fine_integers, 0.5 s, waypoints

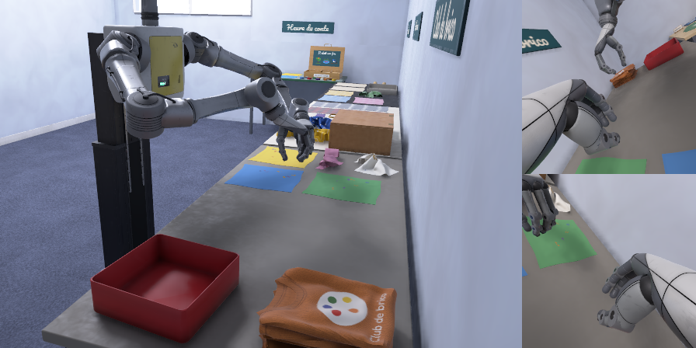R 682 -161 203, 0 0 -100, 87 49 0, 30, tips 15 28 134, 25 73 135, 6 74 136, -11 74 131. L 649 78 148, 21 -42 -88, -41 78 -47, 19, tips 16 -33 134, 25 -68 135, 6 -68 135, -11 -69 131. Base. Camera 1043 -1397 586, -33 88 -33, 93 36 3
68226,-16147,20349,15900,27062,-15,2992,1484,2770,13378,2496,7345,13531,625,7420,13575,-1137,7430,13141,64910,7840,14842,-6997,28624,-7118,1921,1564,-3296,13434,2465,-6844,13539,630,-6828,13521,-1135,-6919,13124,0,0,0

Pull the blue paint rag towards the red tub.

68274,-16172,20311,15908,27072,5,2995,1443,2776,13371,2511,7414,13531,600,7485,13548,-1133,7467,13155,64950,7798,14814,-7001,28631,-7093,1916,1523,-3306,13449,2445,-6837,13552,641,-6818,13525,-1136,-6938,13127,-5207,8515,474
